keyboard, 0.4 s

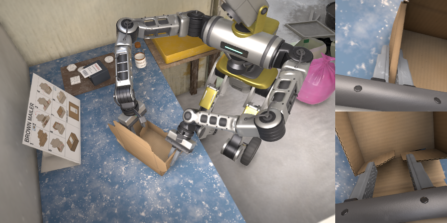R -172 908 607, 10 99 -7, -61 0 -79, 48. L -37 950 472, -44 70 -57, -79 0 61, 8. Base. Camera 975, -4 79 61, 100 5 0

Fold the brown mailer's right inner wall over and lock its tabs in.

R> a19 r73 w11 i3 e21 l6 x29 L> d2 f2 s2 k3 l4 z13
